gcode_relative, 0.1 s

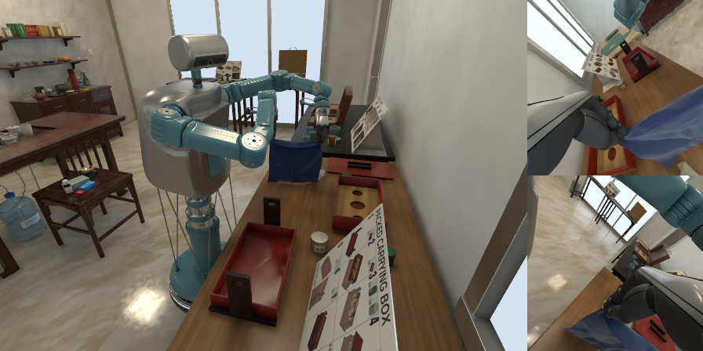R 334 146 238, 0 0 -100, -1 100 0, 0, tips 14 40 125, 23 45 124, 4 48 126. L 555 145 239, 0 0 -100, -26 97 0, 0, tips 12 -39 124, 22 -44 123, 4 -48 125. Base. Camera 627 -995 664, -25 85 -47, 96 27 -3

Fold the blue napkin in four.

G4 P0
